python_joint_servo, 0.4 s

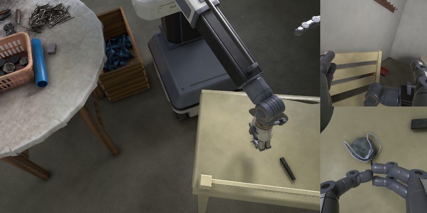R joints -13 71 237 0 -68 15, 666 -25 480, 5 1 -100, 100 -2 5, 0, tips 0 -9 129, 12 5 130, -12 5 130. L joints 15 90 36 88 -71 8, 627 90 930, 56 -83 -4, -82 -56 14, 126, tips 0 75 145, 12 -74 147, -12 -74 147. Torso joints 433. Camera 952 -384 1487, -49 5 -87, 31 95 -12
right.servo_j([-0.234, 1.232, 0.237, -0.006, -1.180, 0.257])
right.gripper.move(0.000)
right.move_thumb(0.000, -0.009, 0.129)
right.move_index(0.012, 0.005, 0.130)
right.move_middle(-0.012, 0.005, 0.130)
left.servo_j([0.270, 1.566, 0.036, 1.532, -1.246, 0.144])
left.gripper.move(0.126)
left.move_thumb(0.000, 0.075, 0.145)
left.move_index(0.012, -0.074, 0.147)
left.move_middle(-0.012, -0.074, 0.147)
torso.move(0.433)

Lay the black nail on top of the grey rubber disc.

right.servo_j([-0.265, 1.226, 0.234, -0.003, -1.194, 0.285])
right.move_thumb(0.000, -0.007, 0.128)
right.move_index(0.012, 0.003, 0.129)
right.move_middle(-0.012, 0.004, 0.130)
